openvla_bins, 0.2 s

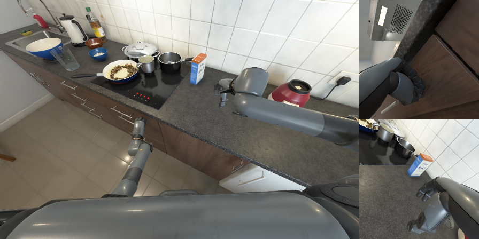R 185 -97 568, 0 51 86, -3 -86 50, 60, tips 17 8 124, 27 85 125, 6 85 125, -16 86 121. L -248 12 861, -2 -35 94, 2 94 35, 0, tips 15 -38 122, 24 -49 123, 6 -50 125, -13 -51 121. Base. Head -2 55. Camera 1490, 0 -57 -82

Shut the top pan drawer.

128 128 128 128 128 128 159 128 128 128 128 128 128 128 128 128 128 128 128 130 126 129 128 128 128 0 128 128 128 128 128 128 128 128 128 128 128 128 128 128 128 128 128
